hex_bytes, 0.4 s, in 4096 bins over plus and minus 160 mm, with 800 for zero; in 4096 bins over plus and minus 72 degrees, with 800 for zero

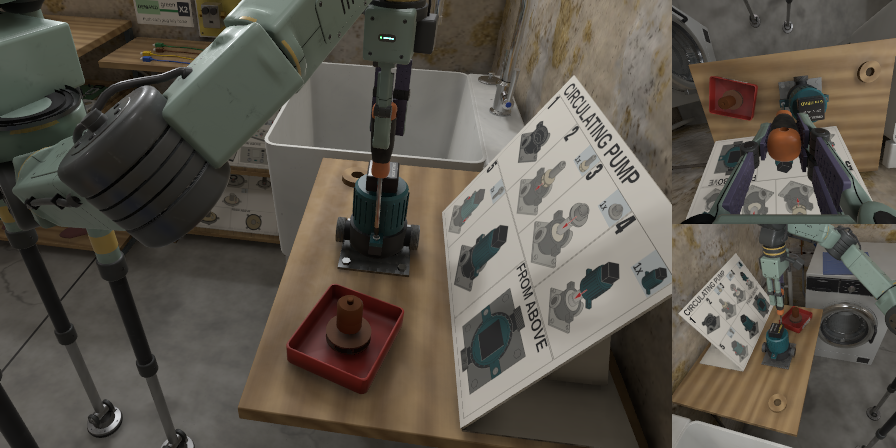R 69 272 575, 0 100 0, 26 0 97, 31. Base. Camera 511, 1 60 80, 100 -2 0

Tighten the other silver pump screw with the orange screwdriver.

7F580984F8037FBAF2D21800800800
